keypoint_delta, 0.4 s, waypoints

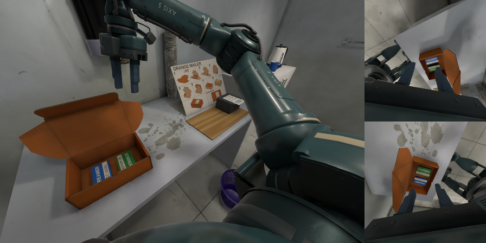R -161 132 340, -13 97 -19, 91 4 -41, 50. L -445 141 130, 26 96 8, -7 -6 100, 50. Base. Head -35 37. Camera 436, 0 61 79, 100 0 0

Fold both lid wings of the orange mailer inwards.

R519529623504500479470473435 L447542573505501488556476502 B500500500
